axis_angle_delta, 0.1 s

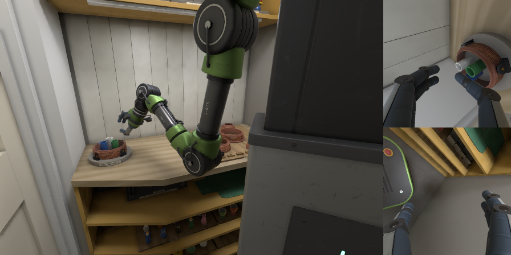R 310 -108 738, 45 8 -89, 89 -4 45, 126, tips 0 -75 146, 12 74 147, -12 74 147. L 218 727 979, 19 87 -46, -49 -32 -81, 29, tips 0 24 146, 12 -23 147, -12 -23 147. Base. Camera -397 110 1239, 87 37 -32, 39 -92 0

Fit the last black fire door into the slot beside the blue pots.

right position: 0.0 0.0 0.0; rotation: 0.99 0.11 0.13 0.1; index: 0.0 0.0 0.0; middle: 0.0 0.0 0.0
left position: 2.3 -7.5 -1.4; rotation: -0.13 -0.80 0.59 24.8; thumb: 0.0 0.0 0.0; index: 0.0 0.0 0.0; middle: 0.0 0.1 0.0
